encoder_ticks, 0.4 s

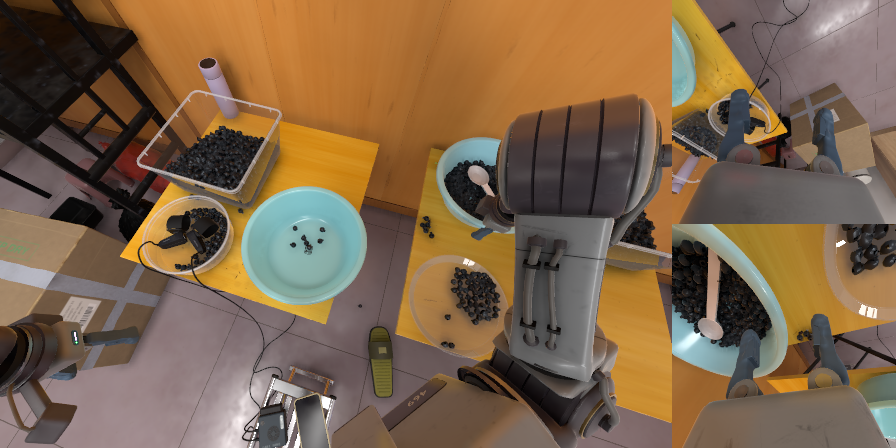R joints 138 2 -64 130 -35 -11 -70, 236 -461 127, 10 -18 -98, -47 86 -20, 58. L joints 154 33 37 102 72 -47 -39, 370 270 264, 0 0 -100, 0 100 0, 72. Torso joints 145. Base. Head -32 66. Camera 211 -31 665, 35 -21 -91, -52 -85 0
3618,2069,1320,3526,1646,1927,1252,58,3802,2421,2467,3206,2869,1515,1609,72,145,0,0,2048,1689,2797

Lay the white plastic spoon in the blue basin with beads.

3647,2019,1331,3533,1639,1840,1365,64,3801,2422,2467,3207,2868,1516,1609,72,146,0,0,2048,1689,2797
